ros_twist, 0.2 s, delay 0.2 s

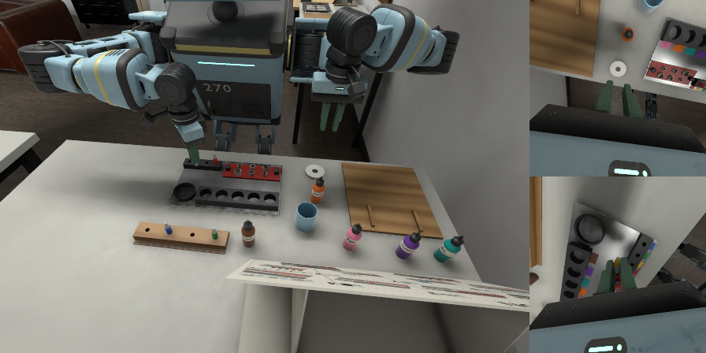R 420 -51 85, 0 1 -100, -81 -59 -1, 12. L 381 298 191, 0 0 -100, -1 -100 0, 18. Base. Camera 925 183 543, -70 -5 -71, -10 100 2

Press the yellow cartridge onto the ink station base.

right_twist: {linear: {x: -0.056, y: 0.019, z: -0.039}, angular: {x: 0.02, y: 0.00, z: -0.27}}
right_gripper: {position: 0.000}
left_twist: {linear: {x: 0.000, y: 0.000, z: 0.000}, angular: {x: 0.00, y: 0.00, z: 0.00}}
left_gripper: {position: 0.018}
cmd_vel: {linear: {x: 0.000, y: 0.000}, angular: {z: 0.00}}
